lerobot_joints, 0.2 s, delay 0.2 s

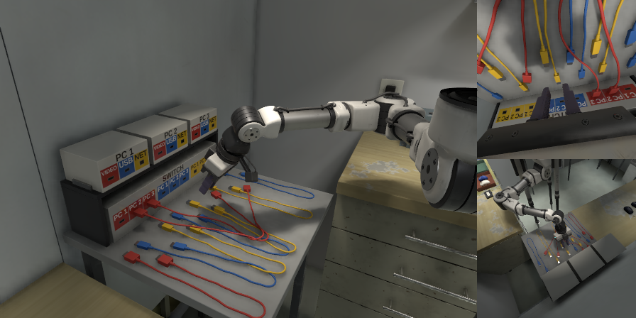R joints 65 86 -93 120 63 -68 49, 766 -13 77, 49 9 -87, -19 98 0, 25. Torso joints 625. Base. Camera 250 507 502, 56 -71 -43, -77 -63 3
{"j1.pos": 64.9, "j2.pos": 86.2, "j3.pos": -93.3, "j4.pos": 120.1, "j5.pos": 63.1, "j6.pos": -68.4, "j7.pos": 48.7, "grip.pos": 22, "t1.pos": 625.4, "forward.pos": 0.0, "left.pos": 0.0, "turn_left.pos": 0.0}

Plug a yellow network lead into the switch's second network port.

{"j1.pos": 60.7, "j2.pos": 82.3, "j3.pos": -97.7, "j4.pos": 113.1, "j5.pos": 58.0, "j6.pos": -64.9, "j7.pos": 48.3, "grip.pos": 22, "t1.pos": 625.5, "forward.pos": -0.1, "left.pos": 0.0, "turn_left.pos": 0.0}
